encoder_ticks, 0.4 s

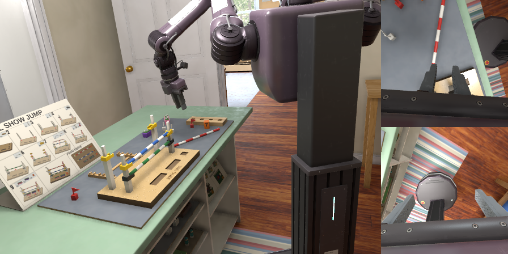R joints 122 36 -106 113 -84 25 165, 420 -136 1100, 0 0 -100, 0 -100 0, 110. L joints 128 -11 120 125 66 16 -74, 357 362 1013, 12 -21 -97, -85 -52 0, 27. Torso joints 765. Base. Camera -910 472 1379, 93 -10 -34, -15 -98 -11
3437,2458,843,3335,1097,2331,3924,110,3500,1920,3414,3468,2803,2229,1203,27,765,0,0,2048

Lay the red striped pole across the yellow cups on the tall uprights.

3436,2458,843,3336,1097,2331,3925,110,3423,1922,3523,3360,2788,2157,1260,27,765,0,0,2048
